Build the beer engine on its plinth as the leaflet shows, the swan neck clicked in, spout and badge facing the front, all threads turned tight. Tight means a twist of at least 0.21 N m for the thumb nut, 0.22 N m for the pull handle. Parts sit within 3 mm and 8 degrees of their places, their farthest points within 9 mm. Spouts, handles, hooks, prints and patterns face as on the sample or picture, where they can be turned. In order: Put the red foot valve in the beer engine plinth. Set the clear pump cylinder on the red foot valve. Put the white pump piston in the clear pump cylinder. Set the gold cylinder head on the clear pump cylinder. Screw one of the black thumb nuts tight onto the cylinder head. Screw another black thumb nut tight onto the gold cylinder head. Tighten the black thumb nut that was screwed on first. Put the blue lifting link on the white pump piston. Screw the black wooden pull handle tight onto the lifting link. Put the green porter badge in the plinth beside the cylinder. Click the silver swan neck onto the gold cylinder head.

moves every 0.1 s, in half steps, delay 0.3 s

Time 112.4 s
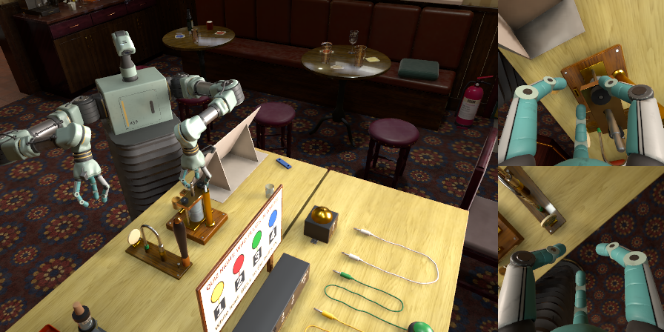C536 R352719502510594469403516516053t500466646i530517647m470517646e276676522 L439730537502600506591500458055t500539647i529483646m471483646e473662593

L482494468497506501500t500506502
L480496476t500503501
Lt500502501
L495498498
Lt500499500
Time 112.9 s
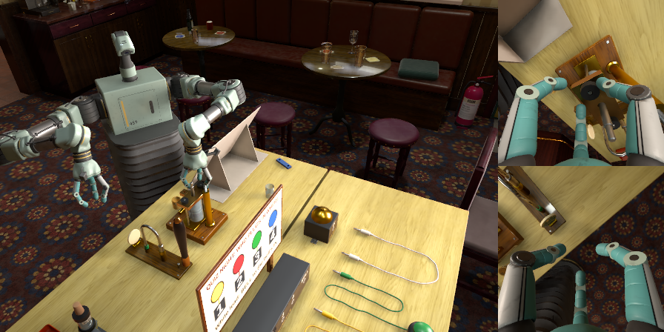C536 R351720501510594469403516516053t500466646i530517647m470517646e276676522 L440729532499600499585501447053t500536647i529483647m471483647e475663595

hold
Lt500498499
Lt500498499
L503498503500498500500t500498499
L506498505501496498500
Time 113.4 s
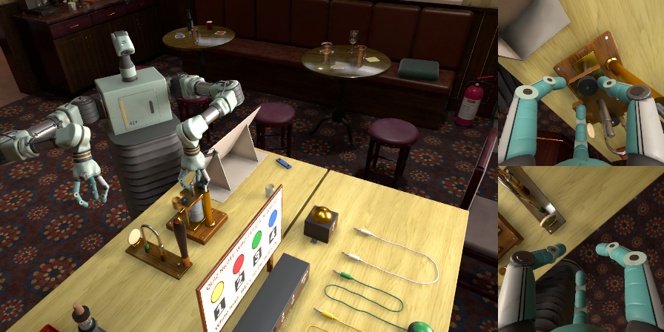C536 R351720501510594469403516516053t500466646i530517647m470517646e276676522 L439729531499600499584500446054t500536647i530483647m470482647e474663593

L508498506
L506498505501496498500t500498500
L477498496
L445498486
L424498494
L424498514
L456498539
